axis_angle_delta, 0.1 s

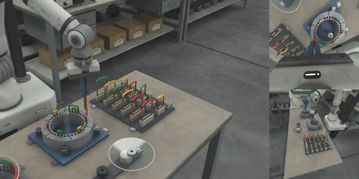R 435 185 1052, 0 0 -100, -41 -91 0, 4. Camera 1246 -345 1675, -60 59 -54, 68 73 3

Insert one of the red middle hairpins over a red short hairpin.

position: 0.0 -0.4 -0.4; rotation: -0.58 -0.12 -0.80 0.7; gripper: 0.0
